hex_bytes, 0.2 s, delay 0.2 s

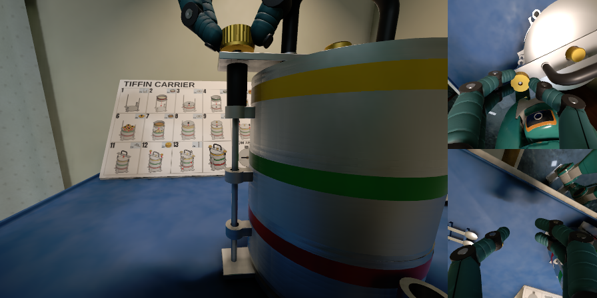R 294 10 118, 0 100 0, -84 0 -55, 36, tips 0 -27 145, 12 26 147, -12 26 146. L 13 -70 142, 0 100 1, 90 1 -43, 18, tips 0 17 145, 12 -18 147, -12 -18 146. Base. Head 16 11. Camera 153, 0 18 98, 100 0 0

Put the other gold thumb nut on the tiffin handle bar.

7C37D281F80080079CB69800800800800800800800800800800800800800800800FAD800800800800800800800800800800800800800800
